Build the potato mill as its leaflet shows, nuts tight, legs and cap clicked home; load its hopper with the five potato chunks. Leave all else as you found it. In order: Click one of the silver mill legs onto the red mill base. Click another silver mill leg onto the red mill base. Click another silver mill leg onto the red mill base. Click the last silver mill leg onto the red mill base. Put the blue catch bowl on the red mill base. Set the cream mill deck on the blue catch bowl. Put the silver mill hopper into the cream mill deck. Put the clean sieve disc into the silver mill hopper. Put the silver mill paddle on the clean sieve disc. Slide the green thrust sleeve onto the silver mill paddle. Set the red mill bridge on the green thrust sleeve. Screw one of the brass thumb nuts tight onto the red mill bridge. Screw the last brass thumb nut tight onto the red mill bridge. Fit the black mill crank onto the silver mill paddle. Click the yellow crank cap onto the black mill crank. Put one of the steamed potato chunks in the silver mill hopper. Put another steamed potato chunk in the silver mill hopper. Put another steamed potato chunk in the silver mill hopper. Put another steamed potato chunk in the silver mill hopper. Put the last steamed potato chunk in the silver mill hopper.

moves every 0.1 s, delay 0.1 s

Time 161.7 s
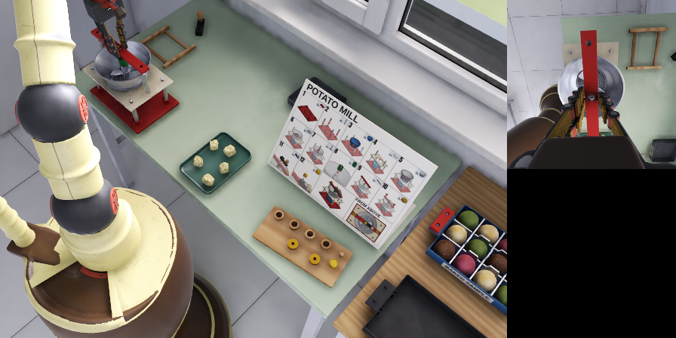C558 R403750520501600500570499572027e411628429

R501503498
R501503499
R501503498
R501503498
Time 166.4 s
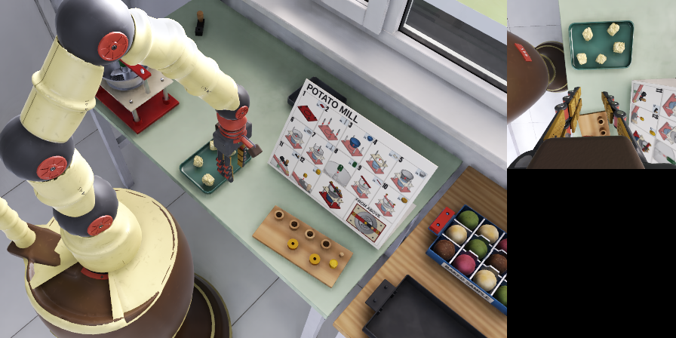C558 R495775421499600501570500572044e447619388

R546520451
R547519451
R546520451499501499500
R546519452
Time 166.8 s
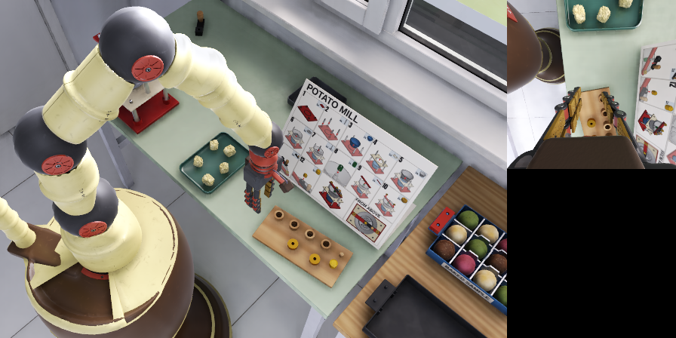C558 R513783402499600501570500572044e463625383

R542518455
R538515460
R529511469
R521507478
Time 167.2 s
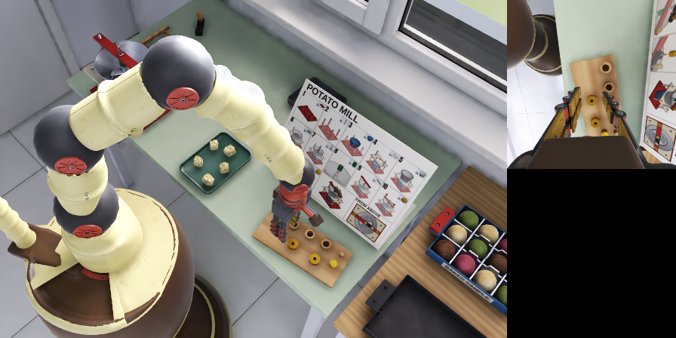C558 R528790385499600501570500571044e475632376

R511503489
hold
hold
hold
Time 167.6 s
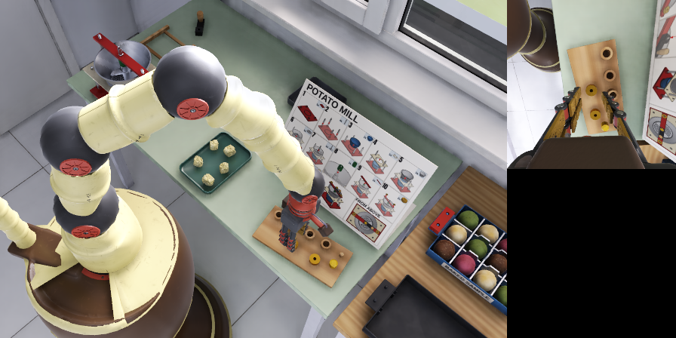C558 R531791383500600500570500571044e477633375

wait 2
R499499499
R498499499
hold
R498498500
